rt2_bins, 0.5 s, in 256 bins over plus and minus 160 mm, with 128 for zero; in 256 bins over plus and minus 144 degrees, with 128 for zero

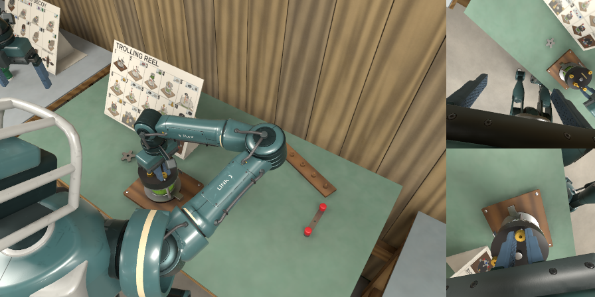R 357 -137 159, 0 0 -100, -82 57 0, 17. L 438 208 415, 0 0 -100, 0 -100 0, 110. Base. Camera -223 -403 990, 64 9 -77, 11 -99 -3

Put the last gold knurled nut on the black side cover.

0 128 129 119 128 128 128 238 128 128 128 128 128 128 0 128 128 128
